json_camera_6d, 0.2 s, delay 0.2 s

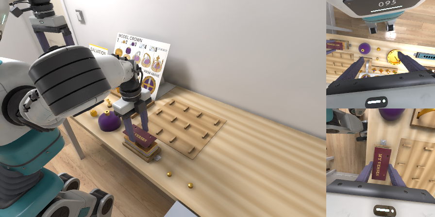R -92 93 716, 6 80 60, 66 -48 58, 57. L -396 -189 754, 6 80 60, -90 -21 37, 128. Base. Camera 580, -6 -80 -60
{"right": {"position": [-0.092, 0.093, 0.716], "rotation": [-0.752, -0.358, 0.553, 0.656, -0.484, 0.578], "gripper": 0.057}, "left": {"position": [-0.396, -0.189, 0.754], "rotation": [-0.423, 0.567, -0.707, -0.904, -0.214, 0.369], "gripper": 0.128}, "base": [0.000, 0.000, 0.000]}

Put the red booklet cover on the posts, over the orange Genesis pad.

{"right": {"position": [-0.091, 0.099, 0.720], "rotation": [-0.752, -0.358, 0.553, 0.656, -0.484, 0.579], "gripper": 0.053}, "left": {"position": [-0.396, -0.189, 0.754], "rotation": [-0.423, 0.567, -0.707, -0.904, -0.214, 0.369], "gripper": 0.128}, "base": [0.000, 0.000, 0.000]}
